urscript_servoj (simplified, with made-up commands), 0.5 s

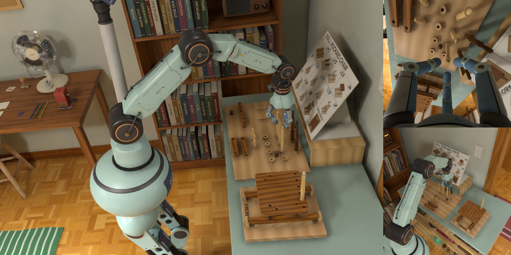R joints -14 42 78 -1 56 22, 577 145 185, -1 0 -100, 99 -13 -1, 29, tips 0 -22 146, 20 11 146, -20 11 146. Torso joints 320. Base. Camera 379 -1042 1165, -11 77 -63, 99 2 -15
servoj([-0.2441, 0.7370, 1.3645, -0.0177, 0.9768, 0.3842])
rq_move(203)
set_thumb([0.000, -0.022, 0.146])
set_index([0.020, 0.011, 0.146])
set_middle([-0.020, 0.011, 0.146])
set_torso([0.320])
set_base([0.000, 0.000, 0.0000])

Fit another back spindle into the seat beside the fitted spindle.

servoj([-0.2418, 0.7475, 1.3778, -0.0131, 0.9468, 0.3789])
set_index([0.019, 0.011, 0.146])
